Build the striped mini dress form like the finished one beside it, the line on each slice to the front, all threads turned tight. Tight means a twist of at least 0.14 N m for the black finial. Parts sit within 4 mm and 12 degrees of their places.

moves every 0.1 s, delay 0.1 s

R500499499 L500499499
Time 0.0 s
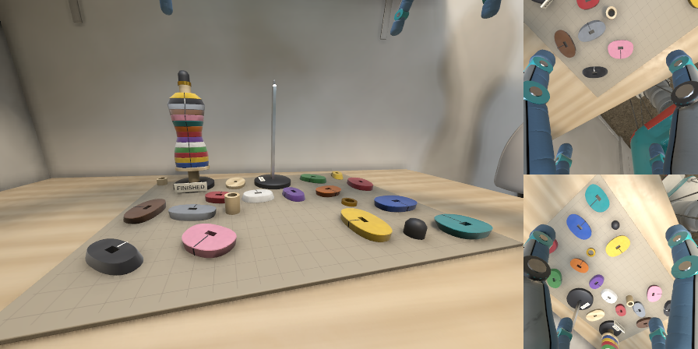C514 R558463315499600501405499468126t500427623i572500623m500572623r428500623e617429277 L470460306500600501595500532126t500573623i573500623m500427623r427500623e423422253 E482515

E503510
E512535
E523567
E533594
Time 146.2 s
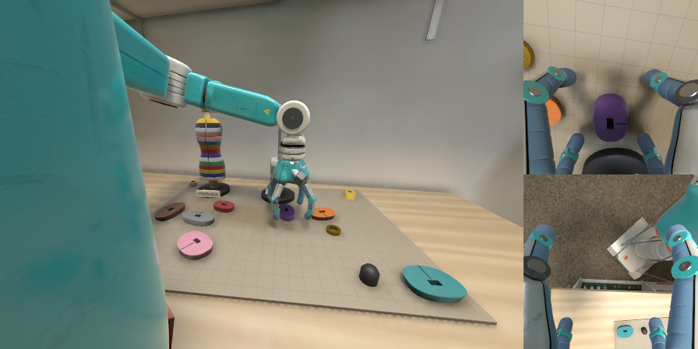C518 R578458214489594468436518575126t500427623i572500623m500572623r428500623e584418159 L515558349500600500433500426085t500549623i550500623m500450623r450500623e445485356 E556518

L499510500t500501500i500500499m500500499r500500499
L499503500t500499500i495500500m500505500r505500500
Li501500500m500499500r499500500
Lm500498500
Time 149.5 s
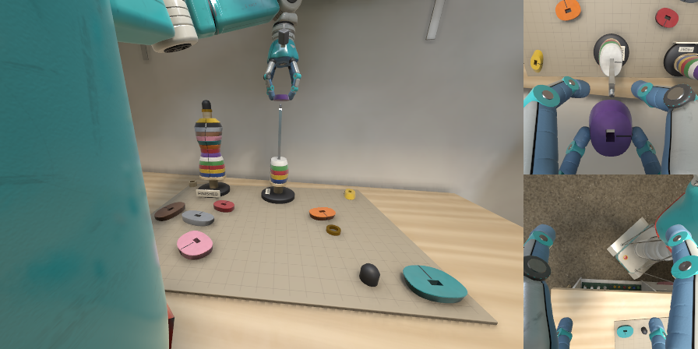C518 R578458214489594468436518575126t500427623i572500623m500572623r428500623e584418159 L511488387500600499424499435060t500535623i536500623m500462623r462500623e451458354 E556518

L499499499501500500500
Lm500514497
Lr514500497
L499499496m500515496
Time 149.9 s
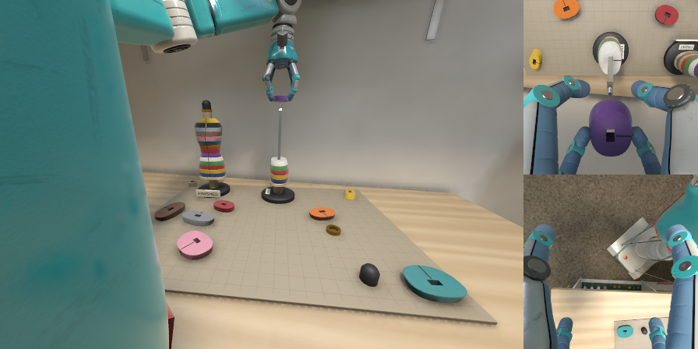C518 R578458214489594468436518575126t500427623i572500623m500572623r428500623e584418159 L511488387500600500424500435060t500535623i536500623m500462623r462500623e451458354 E556518

L498501489
L498502483500500499500r515500497
L498501482m500516496
L498500485499500499500
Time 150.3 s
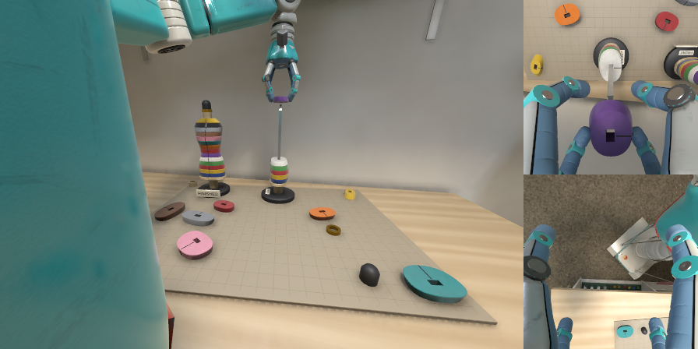C518 R578458214489594468436518575126t500427623i572500623m500572623r428500623e584418159 L510489382501600500424501435059t500535623i536500623m500462623r462500623e448458354 E556518

L499501490r516500497
L499503495r516500496
L499508498m500517496r517500496
L499512499
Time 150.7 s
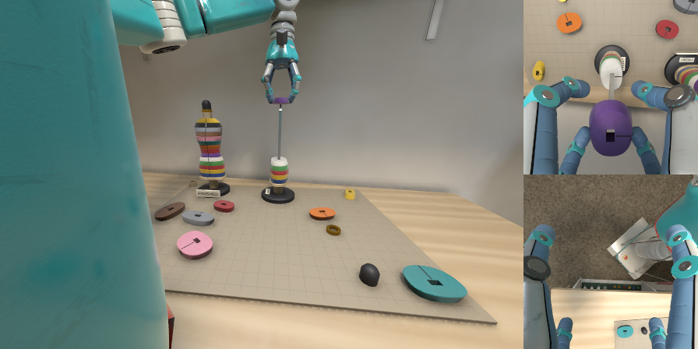C518 R578458214489594468436518575126t500427623i572500623m500572623r428500623e584418159 L510491378501600499424501435059t500535623i536500623m500462623r462500623e445459354 E556518

L499512500
L499509500m500518495r518500496
hold
L499500499
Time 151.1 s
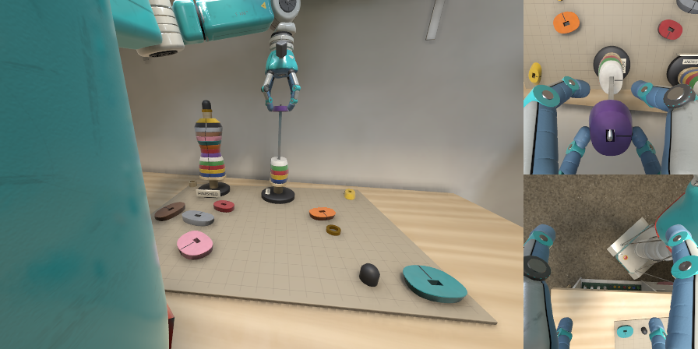C518 R578458214489594468436518575126t500427623i572500623m500572623r428500623e584418159 L510496379501600499424501435059t500535623i536500623m500462623r463500623e444460354 E556518

Lm500519495r519500496
Lr519500495
hold
L500505499503500499500m500520495
L499513499506500499500r520500495
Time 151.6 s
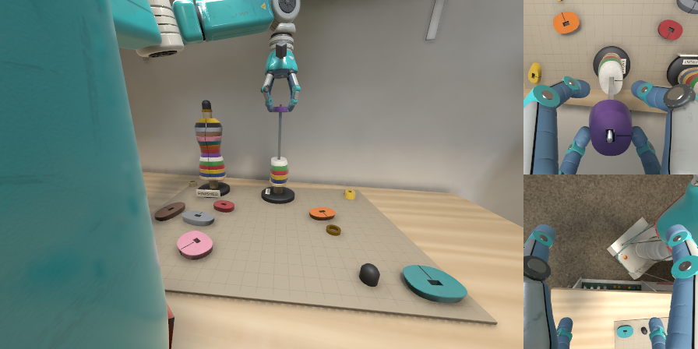C518 R578458214489594468436518575126t500427623i572500623m500572623r428500623e584418159 L510497378502600501424502435059t500535623i536500623m500462623r463500623e443461354 E556518

L499516499511500499500m500520494
L499515498516500498500m500521494
L499515498518500498500
L499515498518500498500r520500494
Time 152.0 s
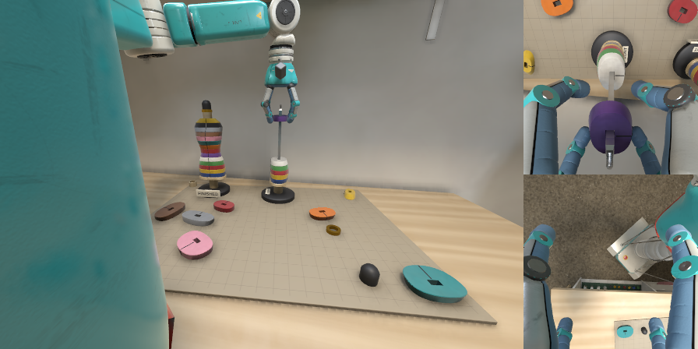C518 R578458214489594468436518575126t500427623i572500623m500572623r428500623e584418160 L510503378504598519424515437059t500535623i536500623m500462623r463500623e439461353 E556518

L499515499518499498500
L499515499518499498500m500522494r521500494
L499524499512500499500
L499535499
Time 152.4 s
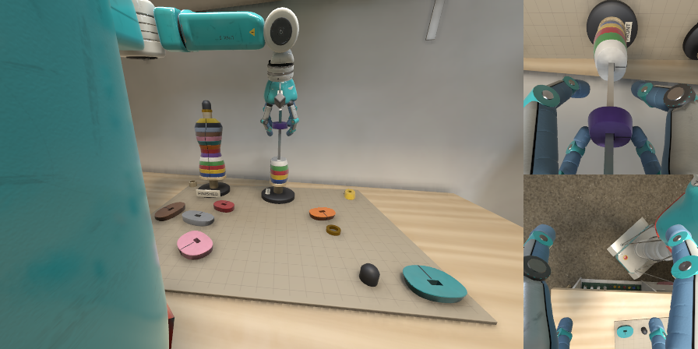C518 R578458214489594468436518575126t500427623i572500623m500572623r428500623e584418160 L510511379506589545425533443059t500535623i536500623m500463623r463500623e435462353 E556518

L499541500498500500500r521500494
L499541499496500501500m500523493
L499534499496500501500
L499525499497500500500
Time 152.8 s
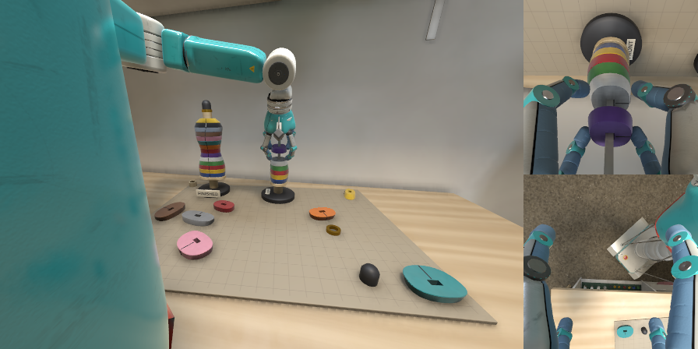C518 R578458214489594468436518575126t500427623i572500623m500572623r428500623e584418159 L510528379505590543424531443059t500535623i536500623m500463623r463500623e436468354 E556518

L499514499r522500494
L499504499499500500500m500524493
hold
hold
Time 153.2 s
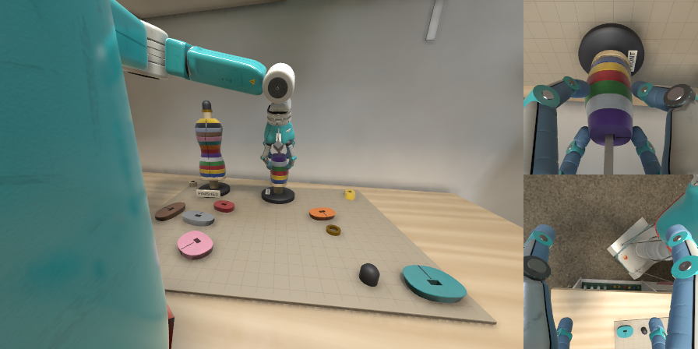C518 R578458214489594468436518575126t500427623i572500623m500572623r428500623e584418160 L510533379505591541424531442059t500535623i536500623m500463623r463500623e436470355 E556518

L499500499
L499499499r523500493
L499499500m500525493
hold
Lm500525492
hold
Lt500504500i504500500m500522494r519500494
Lt500513500i513500500m500513497r510500497
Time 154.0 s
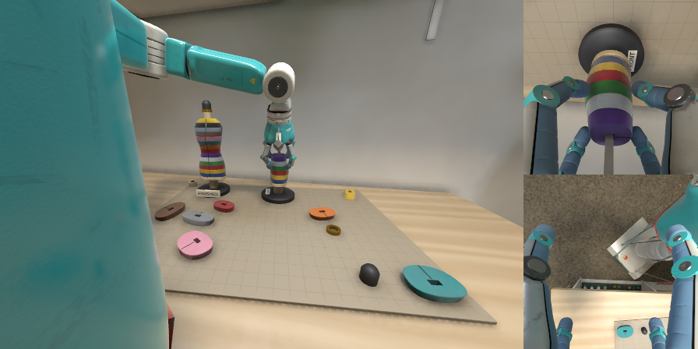C518 R578458214489594468436518575126t500427623i572500623m500572623r428500623e584418160 L510533379505591541424530442059t500536623i536500623m500463623r463500623e436470354 E556518

Lm500510497r507500498
Lm500508498r506500498
Lm500506499r504500499
Lm500504499r502500499
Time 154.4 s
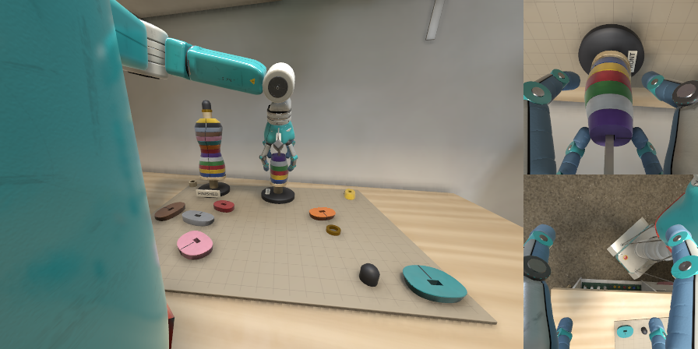C518 R578458214489594468436518575126t500427623i572500623m500572623r428500623e584418160 L510533379505591540424530442073t500548623i548500623m500462623r462500622e436470354 E556518

Lm500502499r501500500
L499498500m500501500r499500500
Lm500499500r497500500
Lm500497500r495500500
Lm500496500r494500501
Lm500495501r493500501
Lm500494501
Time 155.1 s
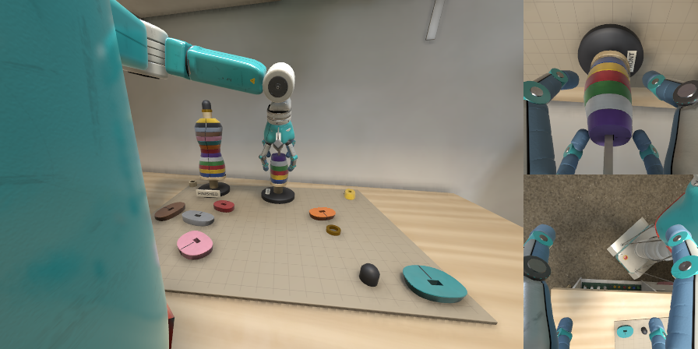C518 R578458214489594468436518575126t500427623i572500623m500572623r428500623e584418159 L510533379505591540424530442077t500548623i548500623m500458623r456500623e436470354 E556518

Lm500495500
L500497498m500496500
L499489490
L497481480500499500500
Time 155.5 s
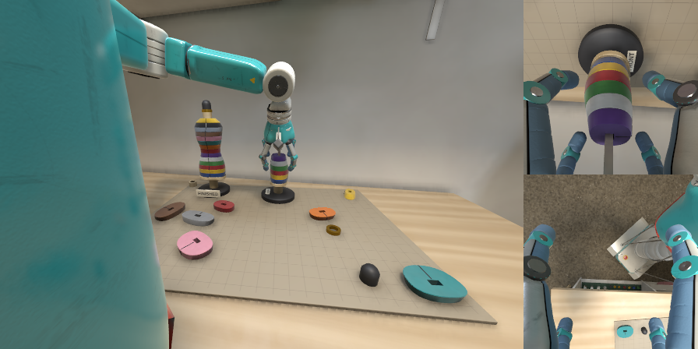C518 R578458214489594468436518575126t500427623i572500623m500572623r428500623e584418159 L510532377505591540424530442083t500548623i548500623m500452623r452500623e436470354 E556518

L493485466498494500500e500489498
L489494456495487500500e503492499
L483505460490476500500e502499500
L478513470486466499500e496504500
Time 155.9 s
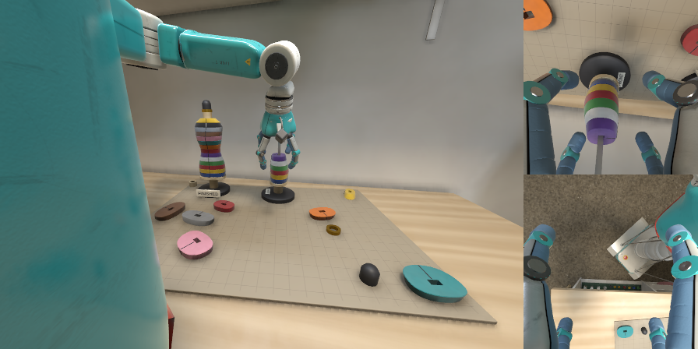C518 R578458214489594468436518575126t500427623i572500623m500572623r428500623e584418160 L506528362500593536434527430083t500548623i548500623m500452623r452500623e436466354 E556518

L474520482487460497500e490503498
L472523492490458496500e485501496
L471526501492458495500e479500494
L469527508493459494500
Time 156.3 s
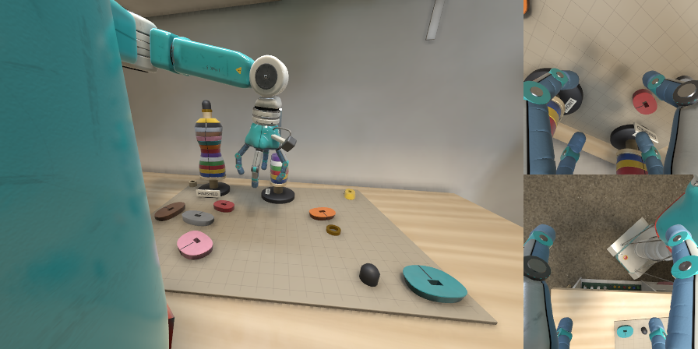C518 R578458214489594468436518575126t500427623i572500623m500572623r428500623e584418160 L495538355490598515487514402083t500548623i548500623m500452623r452500623e432467353 E556518

L467526512493460491500
L467524515493463489500
L472518514494471489500
L479513511497479491500
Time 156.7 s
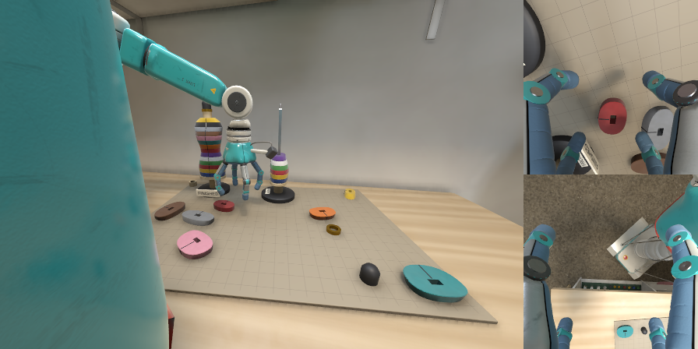C518 R578458214489594468436518575126t500427623i572500623m500572623r428500623e584418160 L481550361500600500544501410083t500548623i548500623m500452623r452500623e419464348 E556518

L488506506499489495500
hold
hold
hold
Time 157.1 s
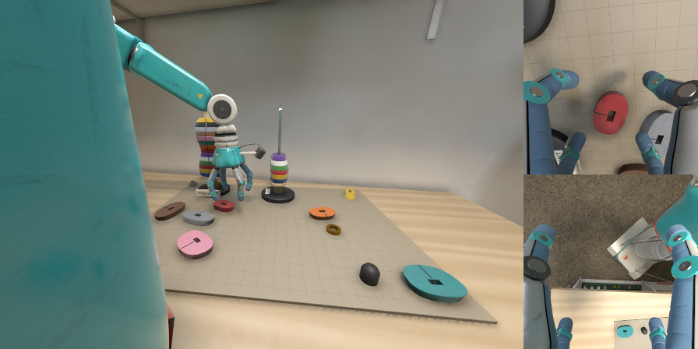C518 R578458214489594468436518575126t500427623i572500623m500572623r428500623e584418160 L477552363506600499556496418083t500548623i548500623m500452623r452500623e414462345 E556518

hold
L500499499
L501499499
L501499499
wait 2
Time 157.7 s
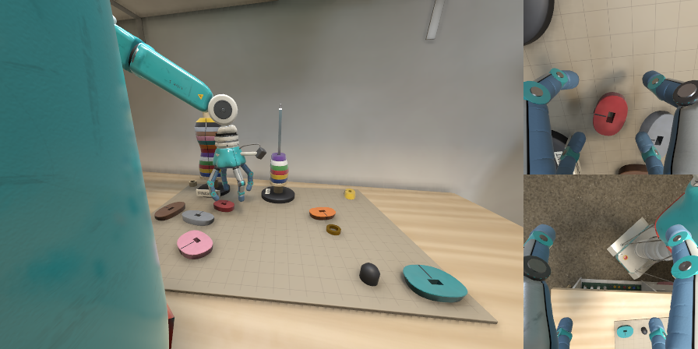C518 R578458214489594468436518575126t500427623i572500623m500572623r428500623e584418160 L477552363506600499556496417083t500548623i548500623m500452623r452500623e415462345 E556518

L499511499
L499522500
L499523500500499499500
L499518500
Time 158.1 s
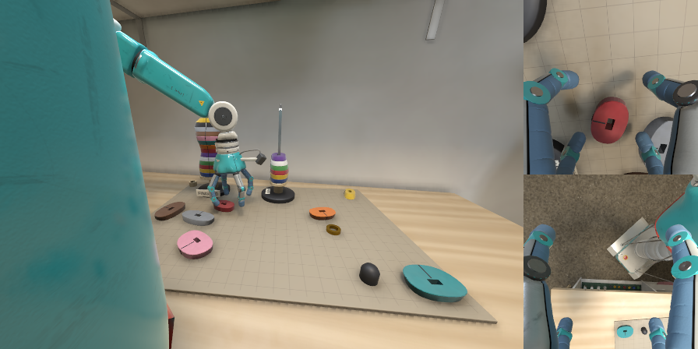C518 R578458214489594468436518575126t500427623i572500623m500572623r428500623e584418159 L477559363506600499556495417083t500548623i548500623m500452623r452500623e416465347 E556518

L499509500500500500500
L499502499
hold
Lr499500500
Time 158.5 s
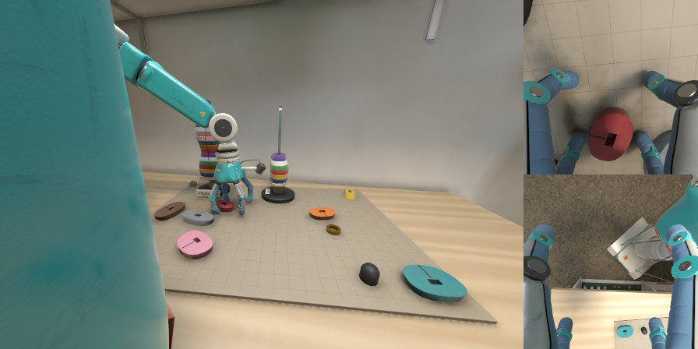C518 R578458214489594468436518575126t500427623i572500623m500572623r428500623e584418160 L477562363507600499556496418083t500548623i548500623m500451623r452500623e417467347 E556518

Lt500496500i496500500m500504500r504500500
Lt500488500i488500500m500512500r512500500
Li488500500
Lt500495500i495500500m500512500r511500500
Lt500496500i496500500m500505500r505500500
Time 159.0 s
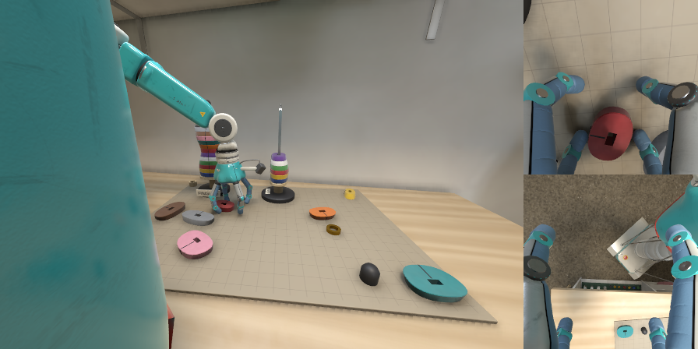C518 R578458214489594468436518575126t500427623i572500623m500572623r428500623e584418160 L477562363506600499556496418068t500539623i540500623m500457623r458500624e417467347 E556518

Lt500498500i498500500m500502500r502500500
Lt500494498i491500498m500508498r509500498
Lt500489497i484500496m500517497r517500496
L500498500t500486495i480500493m500523494r523500493
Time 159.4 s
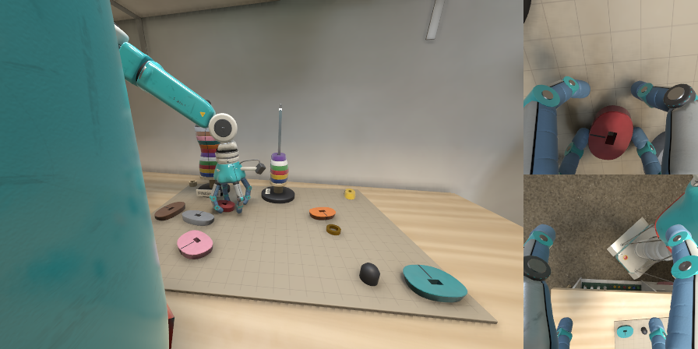C518 R578458214489594468436518575126t500427623i572500623m500572623r428500623e584418160 L477562363506600499556496418059t500533622i533500622m500460623r462500623e417467347 E556518

L500488500t500504501i505500501m500504500r501500500
L501477500500499500500i512500504m500504501
L504467499500492500500m500505500
L507461499500485500500m500507500
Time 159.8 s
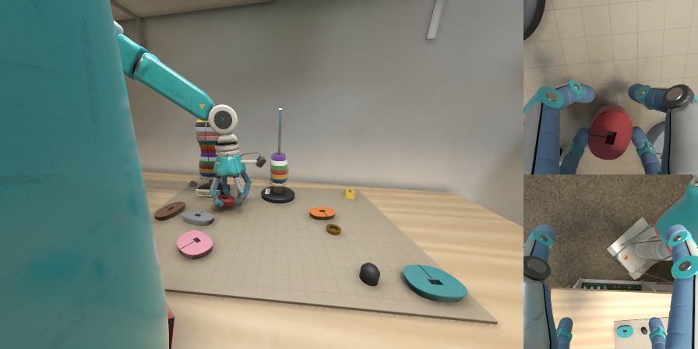C518 R578458214489594468436518575126t500427623i572500623m500572623r428500623e584418160 L478556363506600499558495419059t500533622i532500623m500460624r462500623e416464346 E556518

L511454499500478500500i502500500r504500500
L513448499500472500500m500507499
L514446499500470500500m500507499r506500500
L515447500500470500500m500508499
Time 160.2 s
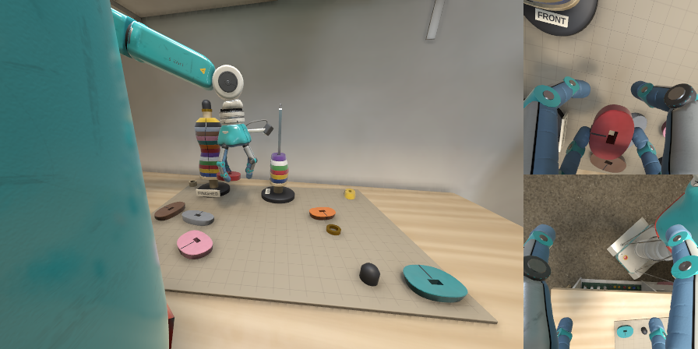C518 R578458214489594468436518575126t500427623i572500623m500572623r428500623e584418160 L483535362507600502583495445059t500535623i535500623m500462624r461500624e413458343 E556518

L516447503499471501500r507500499
L518448505499471501500m500508498r508500499
L520449507500471500500m500508498
L521450508501472500500r509500498e522500511
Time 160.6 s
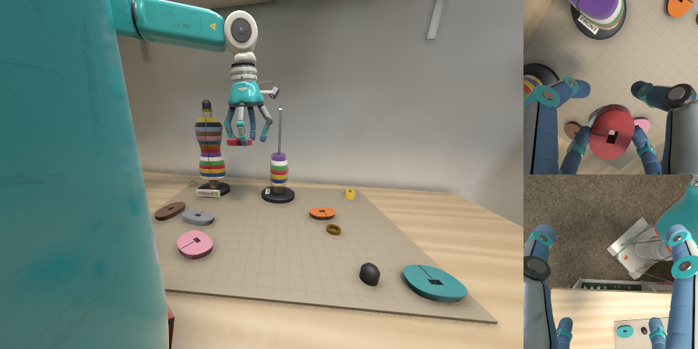C518 R578458214489594468436518575126t500427623i572500623m500572623r428500623e584418160 L490513364505600504599495487059t500535623i535500623m500463624r461500624e416457344 E556518

L522451511500471500500m500508498r510500498
L523454514500469500500m500509498r511500498
L524463518500466501500
L524472522501464501500
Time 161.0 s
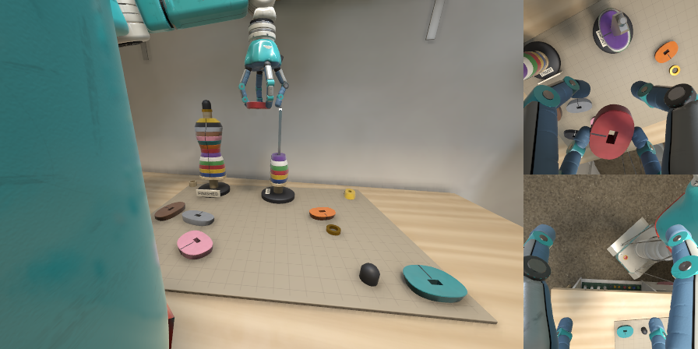C518 R578458214489594468436518575126t500427623i572500623m500572623r428500623e584418159 L500492369504600506595495532059t500535623i535500623m500463623r462500624e428457350 E556518

L522484524501464500500m500510498r512500497
L518494524500467500500
L513500520500474500500m500511498r512500497
L508502515501482500500r512500497
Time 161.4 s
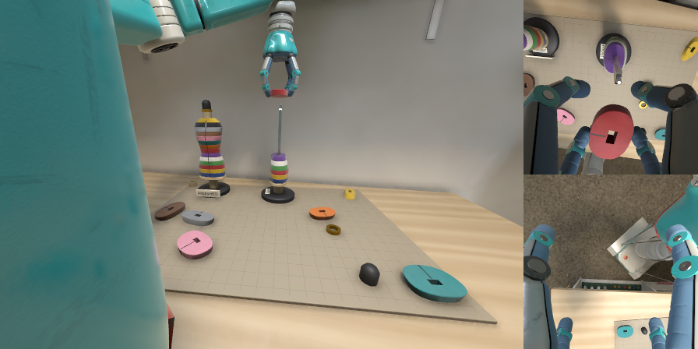C518 R578458214489594468436518575126t500427623i572500623m500572623r428500623e584418159 L509487380500600506566496575059t500535623i535500623m500463623r463500623e444458353 E556518

L504501507501491500500r512500497
Lm500512497r513500497
L499499500m500513497
hold
L499499500500500500500r513500497
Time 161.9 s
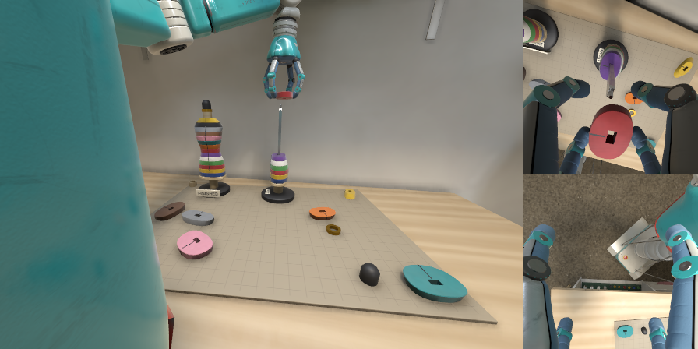C518 R578458214489594468436518575126t500427623i572500623m500572623r428500623e584418159 L511488383499600507557495582059t500535623i535500623m500462623r463500623e448459354 E556518

Lm500514497
L499499503500501500500r514500497
L498500510500502500500
L497501515500502500500m500515496
L497502515500502500500
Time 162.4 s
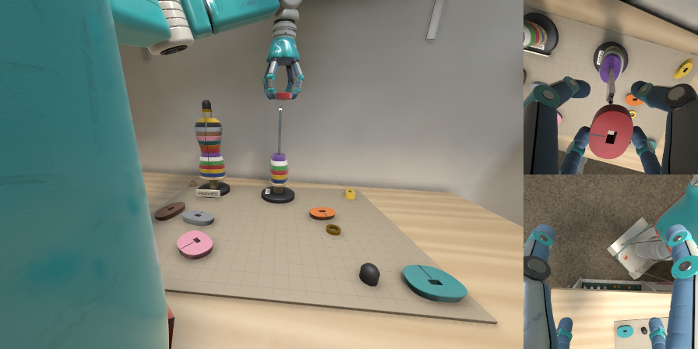C518 R578458214489594468436518575126t500427623i572500623m500572623r428500623e584418160 L511488385499600507558495581059t500535623i535500623m500462623r463500623e449459354 E556518

L498502512500502500500m500516496r515500497
L499501508
L499503504500501500500m500516496
L499508501r516500497
